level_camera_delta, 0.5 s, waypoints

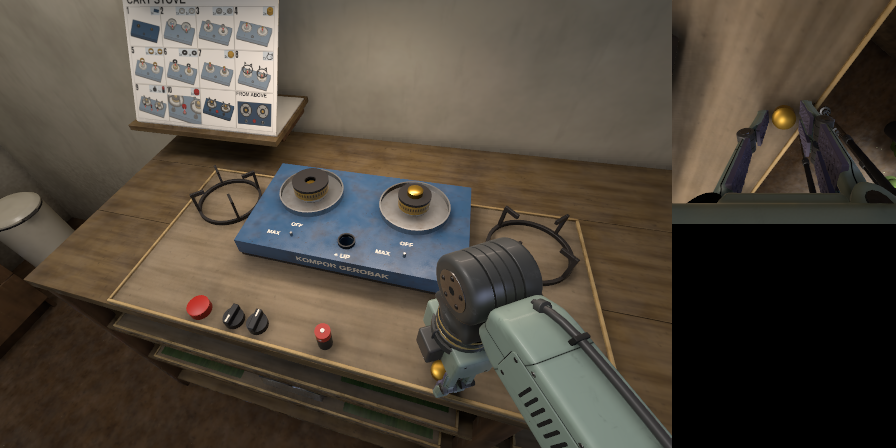R 121 517 165, 0 100 0, 23 0 -97, 39. Base. Camera 554, -6 74 67, 100 8 0

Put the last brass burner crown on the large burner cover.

R500499500500500500479 B500500500
